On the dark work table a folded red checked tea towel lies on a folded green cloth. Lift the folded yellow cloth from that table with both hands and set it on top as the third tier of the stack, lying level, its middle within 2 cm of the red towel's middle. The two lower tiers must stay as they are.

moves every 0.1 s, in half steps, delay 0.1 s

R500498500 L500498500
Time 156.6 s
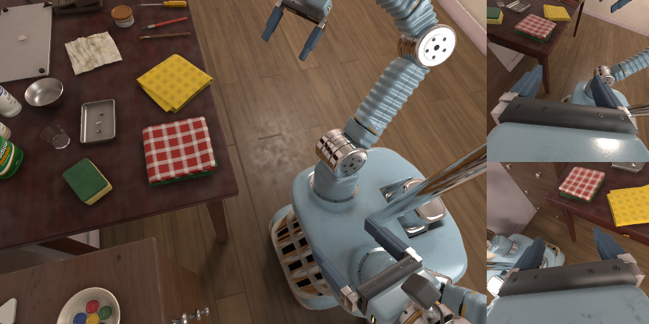C563 R524617383453563438421501561094e615621394 L541616274460547579589499546094e641612221

R492498500 L495498511
R479498500 L486500527
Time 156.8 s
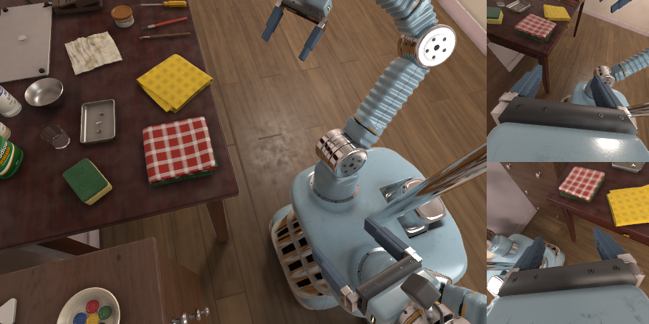C563 R524617383453563438421501561094e615621394 L541616275460547578589499546094e641612221

R462500503498498501500 L473502550
R448502506497498503500 L461502570502498501500
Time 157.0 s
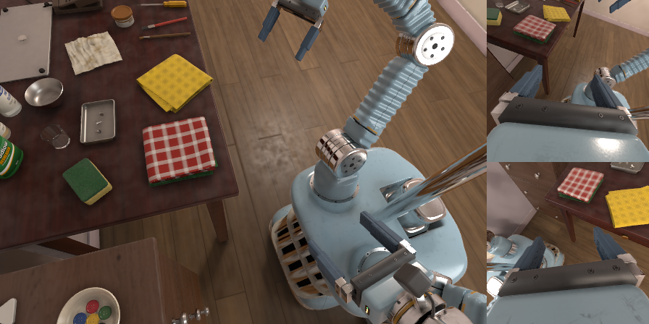C563 R520617384453562438420501561094e612620395 L538616280460548578589499546094e637610222

R436504506497498503500 L452504586
R431506507495498503494 L448504593501498502494
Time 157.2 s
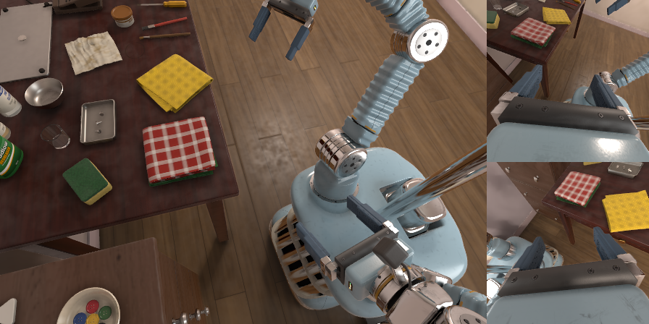C563 R515618384453561437420501560094e610619396 L535617287460547578589499546094e635609223

R427506506494498505500 L444506596501498502500
R427506506494498505496e444490515 L446506597503496503495
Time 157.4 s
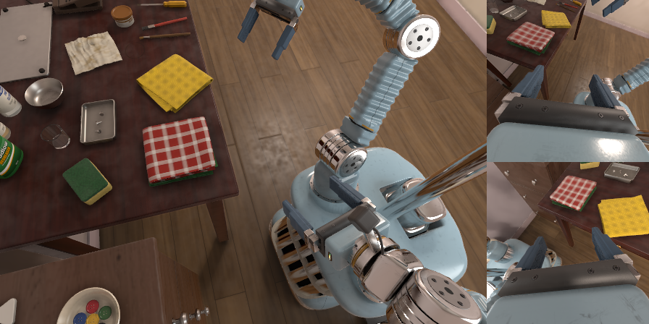C563 R507619385453560435419501559088e604617397 L529617297459547578588499547088e629606225

R427506506494498505500 L446508597
R429506506494498505495 L446508599504498501495
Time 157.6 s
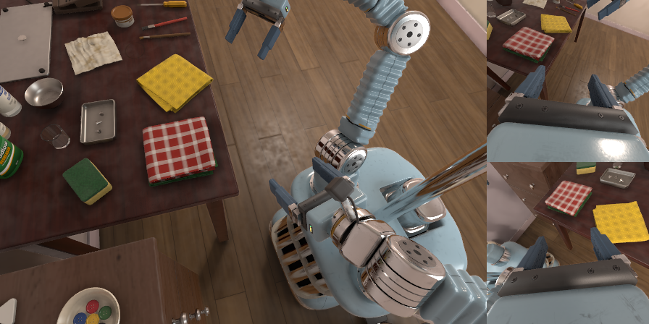C563 R500620386453558433419501558084e598616398 L523619307458546578588500548084e622604227

R427506506494498507500 L444508598504496501500
R427508506494496507495 L446508599503496503495
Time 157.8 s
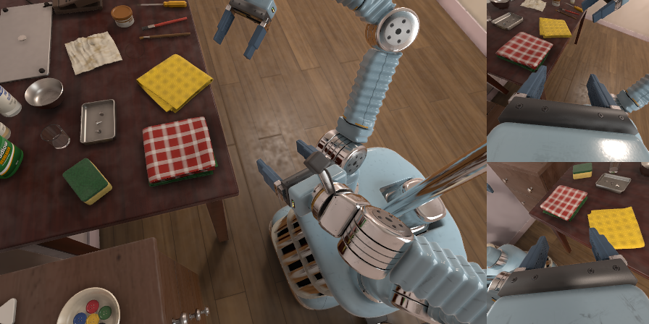C563 R490621387453555431418501557079e588614399 L516620320457545578587499548079e609601233

R429510506492496506500 L446510597503496503500
R429510506492498506495e429492494 L447510595503496503495
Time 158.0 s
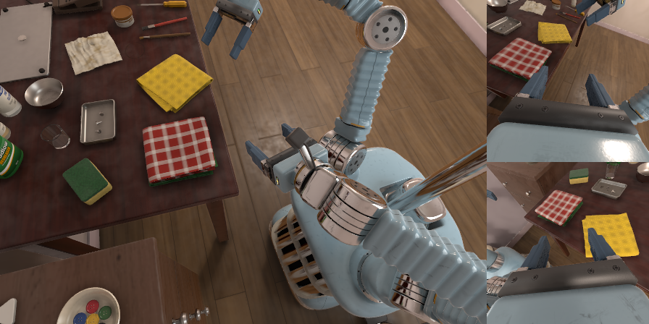C563 R484622387453553429417501556074e584613399 L511621328456545578587499549074e605601235

R431510507494498507500e428494489 L449510593
R436510506494498505500e427494487 L451512590503498503500
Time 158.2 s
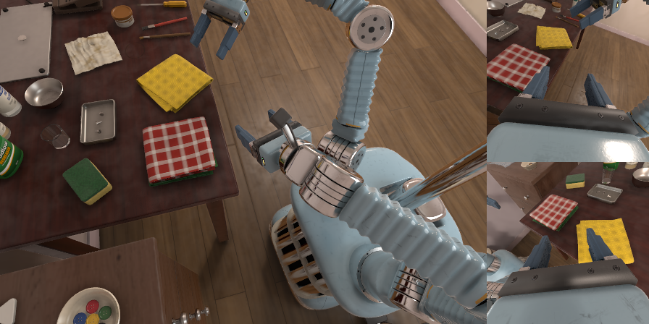C563 R476623388453550427417501555069e577612398 L506623338455544578586500550069e597601241

R440510505494498505496e435502495 L452512584503498503496
R444508506494498505500e448522522 L456512579503496503500
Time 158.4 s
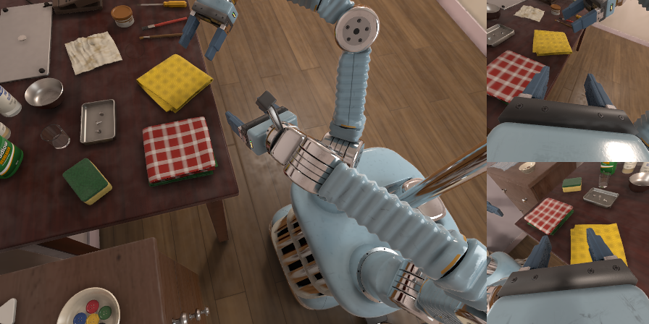C563 R468625389453547425416501554065e566612396 L499625349454543578586500551065e586602250

R446510507494498505495e456544550 L458512577503496503495
R439516507494498505500e451556559 L455516583
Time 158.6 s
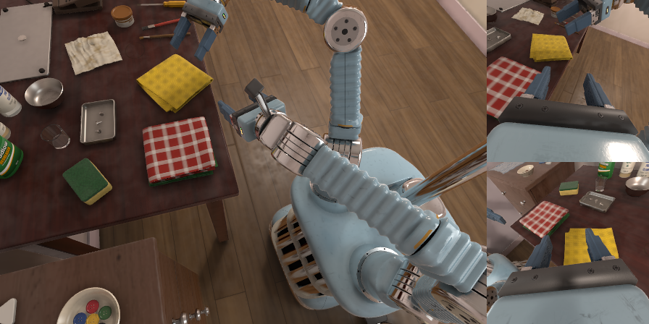C563 R462626390453545424415501553060e561616401 L495626358453542578586500552060e581604257

R434520505494498505495 L449520587502498501495
R430524504494498505500 L449522593502498501500
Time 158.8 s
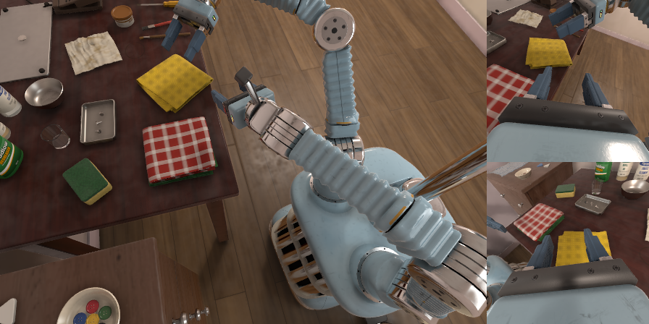C563 R457628390453543423415501552055e558619404 L490628364453542578585500552055e578605261

R430524504 L449524593503496503500
R432528505497498503500 L450528592
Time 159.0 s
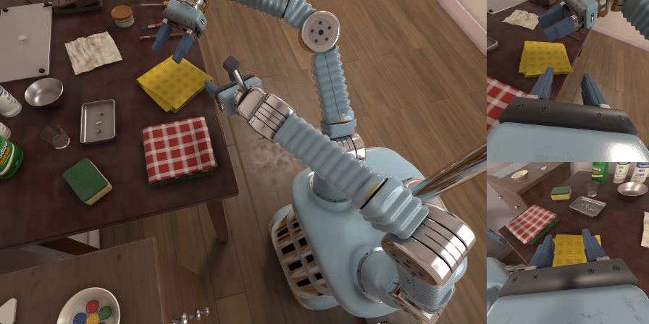C563 R447632391453541421414501551055e547628410 L483632377452541577585500553055e569611276

R436528504497498503500 L452530586
R444530504 L459530575
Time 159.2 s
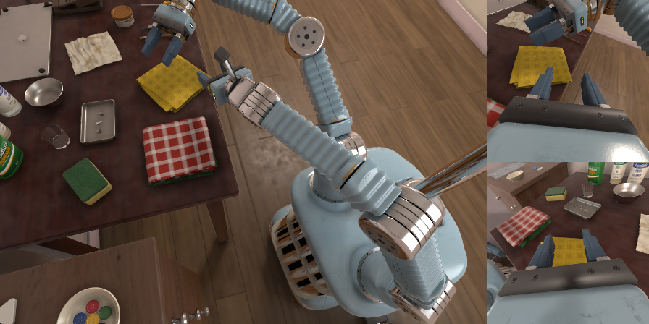C563 R440635392454539420414500550055e539634410 L478635386451541577584500554055e564618285

R456528502 L467528563
R468520501 L477520543
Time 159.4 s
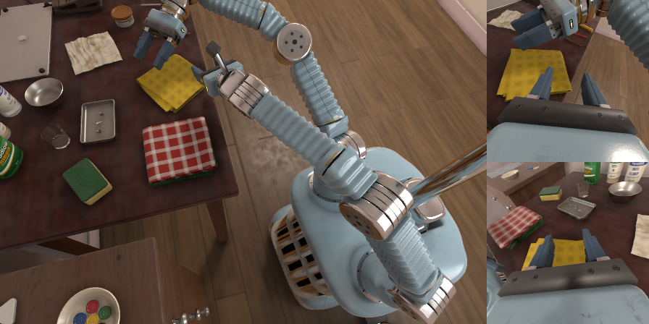C563 R436638392454539420413501550055e536637410 L475638392451541577585500553055e562622290

R479514500 L485516529
R490506499 L494506515
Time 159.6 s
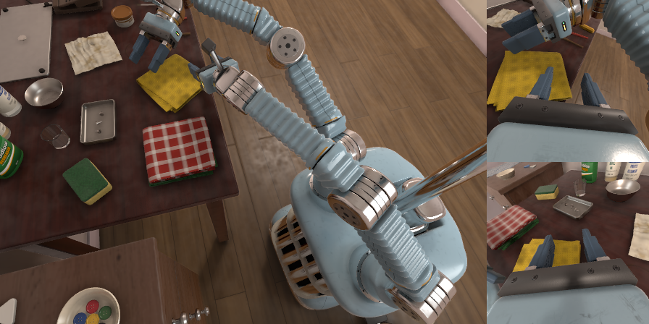C563 R432641392454539420414501550055e531640410 L472641396451540577584500554055e559627295

R498500499 L499500504
hold
